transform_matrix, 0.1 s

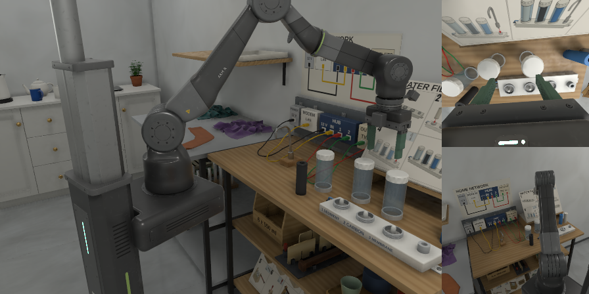R 483 -456 994, 4 0 -100, -29 -96 -1, 80. Base. Camera -503 -806 1344, 66 68 -33, 71 -71 -3
matrix: 0.956 -0.290 0.035 0.483 -0.290 -0.957 -0.004 -0.456 0.035 -0.006 -0.999 0.994; gripper: 0.080
base: 0.000 0.000 0.000

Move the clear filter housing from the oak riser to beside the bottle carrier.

matrix: 0.957 -0.290 0.007 0.478 -0.290 -0.957 -0.006 -0.489 0.008 0.004 -1.000 0.983
